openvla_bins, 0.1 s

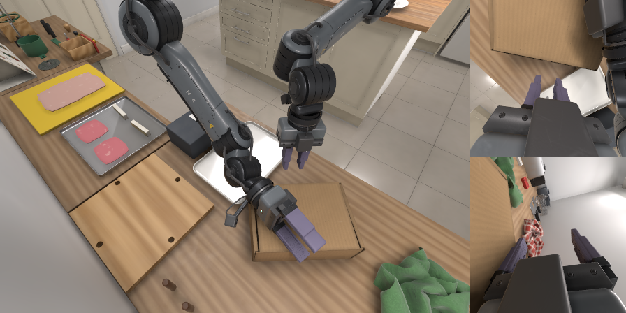R 138 174 427, 58 68 -45, 0 -55 -83, 91. L 147 15 571, 1 72 69, -100 4 -2, 28. Base. Camera 1446, -1 -61 -79

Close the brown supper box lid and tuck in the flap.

128 127 128 124 128 127 255 128 126 127 127 128 128 76 128 128 128
